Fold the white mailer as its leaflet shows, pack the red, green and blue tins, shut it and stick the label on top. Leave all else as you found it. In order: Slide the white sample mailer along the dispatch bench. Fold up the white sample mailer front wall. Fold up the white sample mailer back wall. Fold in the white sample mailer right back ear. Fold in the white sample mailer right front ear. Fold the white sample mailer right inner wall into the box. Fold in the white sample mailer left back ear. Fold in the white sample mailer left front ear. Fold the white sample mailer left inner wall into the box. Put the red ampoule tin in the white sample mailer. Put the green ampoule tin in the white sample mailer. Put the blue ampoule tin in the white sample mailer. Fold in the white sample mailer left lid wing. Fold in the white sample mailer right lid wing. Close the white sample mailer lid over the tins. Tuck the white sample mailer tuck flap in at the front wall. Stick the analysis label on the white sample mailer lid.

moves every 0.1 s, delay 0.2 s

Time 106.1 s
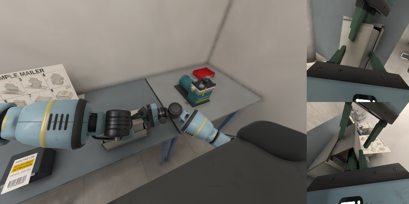C546 R472616324402509482486406530008e584616284 L469616316490586549535550421070e405542268

L503510494
hold
L500500500
hold
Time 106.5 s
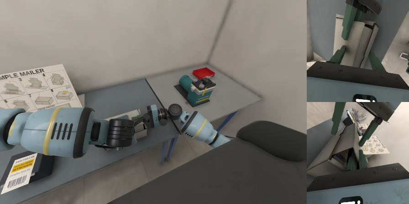C546 R472617324402508482487405528008e584616283 L470619313490586549535550421070e406544269

hold
hold
R500502500500500500510
R500502500500500500506
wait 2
R505500501500500500503
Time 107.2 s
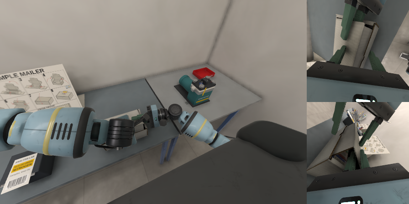C546 R472617324402508482487405528014e584616283 L470619313490586549535550421070e406544269

R514497503
R524496506
R529496507
R531496506
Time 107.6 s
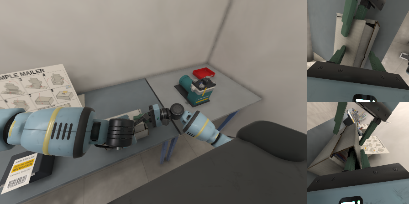C546 R477616325402509482486405528017e587615283 L470619313490586550535550421070e406544269

R531496506e523491497
R524497504e517492498 L500505499
R512499502 L501511497
L501516496
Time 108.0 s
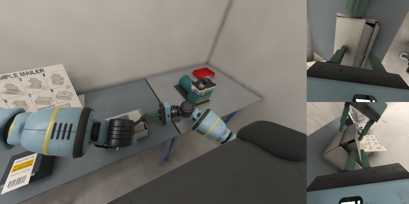C546 R490615328402509482487405528017e596612281 L470620313490586550535550421070e405545269

L501517497e503508502
R499500500 L501515498
L502513498
L501510498
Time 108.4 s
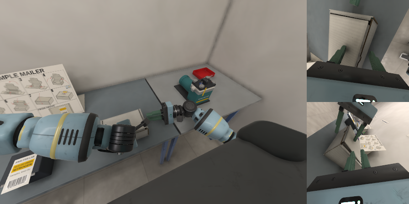C546 R490615328402508482487405528017e596612281 L470626311489586550535550421070e407548269

L501505499
hold
hold
R513493506500500500504 L501488498
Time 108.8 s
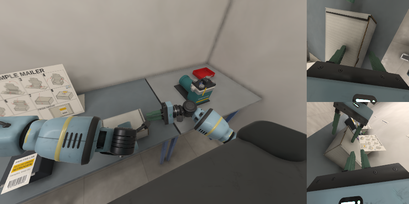C546 R490615328402509482487405528017e596612281 L471628311489586551535551421071e407550270

R526486512500500500508 L502472496
R532483514 L502461497
R531485513500500500505 L498464497500500498488e492473494
R529485513 L479473499502501490500e466477477
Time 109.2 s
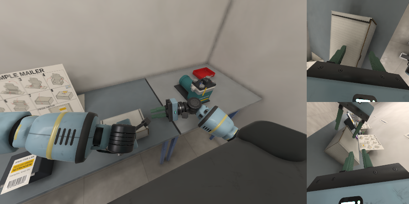C546 R497611331402509482487405528025e599610281 L471620310490586550535550421070e406546269

R526486512 L460483500504502482483e438492455
R517490508 L446489497506502480500e427505437
R507495503 L439487495508501483493e434508427
L436487492509500487500e443507420
